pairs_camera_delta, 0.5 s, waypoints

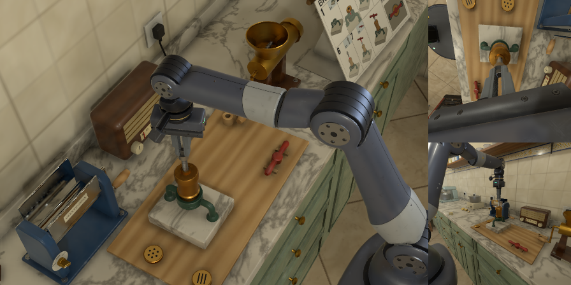R -71 16 1318, 5 64 76, -98 -10 15, 9. Base. Camera 1296, -5 -64 -77

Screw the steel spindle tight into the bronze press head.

position x=+0 y=+0 z=+0 rotation rx=+1.0 ry=+12.1 rz=+14.3 grip=-9 | base forward=+0 left=+0 turn_left=+0.0
